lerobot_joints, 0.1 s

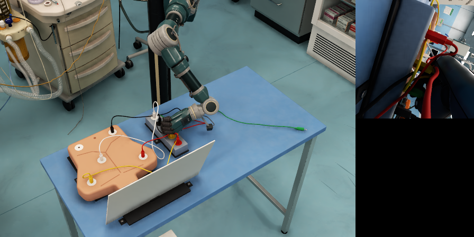R joints 29 100 -77 85 -120 104 -110, 53 -673 65, -92 18 -36, -19 -98 0, 0, tips 10 51 102, 21 43 105, 6 46 60, -10 43 56, -22 41 51. Torso joints 682. Base. Camera 371 -1923 1340, -14 71 -69, 98 18 -1
{"j1.pos": 28.7, "j2.pos": 100.3, "j3.pos": -76.7, "j4.pos": 85.2, "j5.pos": -120.4, "j6.pos": 103.8, "j7.pos": -110.2, "grip.pos": 0, "thumb_x.pos": 10.3, "thumb_y.pos": 51.2, "thumb_z.pos": 102.0, "index_x.pos": 20.6, "index_y.pos": 42.6, "index_z.pos": 105.5, "middle_x.pos": 6.3, "middle_y.pos": 46.1, "middle_z.pos": 60.5, "ring_x.pos": -10.0, "ring_y.pos": 42.9, "ring_z.pos": 56.0, "little_x.pos": -21.5, "little_y.pos": 41.5, "little_z.pos": 51.1, "t1.pos": 681.5, "forward.pos": 0.0, "left.pos": 0.0, "turn_left.pos": 0.0}

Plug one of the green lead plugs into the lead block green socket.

{"j1.pos": 28.6, "j2.pos": 97.5, "j3.pos": -75.8, "j4.pos": 83.7, "j5.pos": -121.3, "j6.pos": 105.0, "j7.pos": -111.4, "grip.pos": 0, "thumb_x.pos": 21.1, "thumb_y.pos": 65.8, "thumb_z.pos": 89.7, "index_x.pos": 24.8, "index_y.pos": 27.8, "index_z.pos": 89.5, "middle_x.pos": 6.3, "middle_y.pos": 44.5, "middle_z.pos": 62.8, "ring_x.pos": -10.2, "ring_y.pos": 43.2, "ring_z.pos": 55.8, "little_x.pos": -21.1, "little_y.pos": 41.5, "little_z.pos": 51.1, "t1.pos": 680.2, "forward.pos": -0.1, "left.pos": 0.0, "turn_left.pos": 0.0}
